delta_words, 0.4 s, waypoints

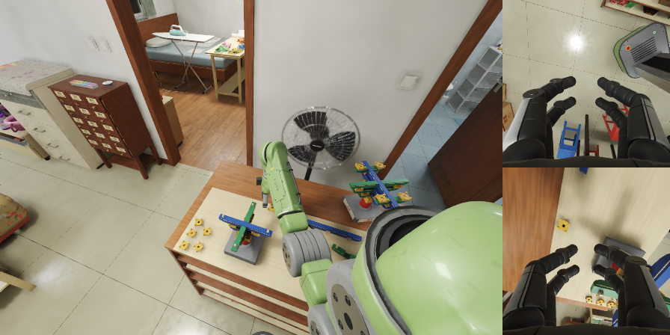R 72 681 496, 0 100 -1, 1 -1 -100, 24, tips 18 -20 147, 18 20 146, -18 20 146, -18 -19 146. L -576 636 -25, 0 100 0, 99 0 -14, 31, tips 18 24 146, 18 -23 146, -18 -24 147, -18 24 146. Base. Head -25 45. Camera 1682, 0 70 71, 100 0 0

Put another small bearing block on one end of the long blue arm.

R right 33 down 114 away 66 ccw 14 open 2t500499500i500501500m500501500r500499500 L right 0 tipaway 0 open 1t500500500i500500500m500500500r500500500 B500500500 E500500
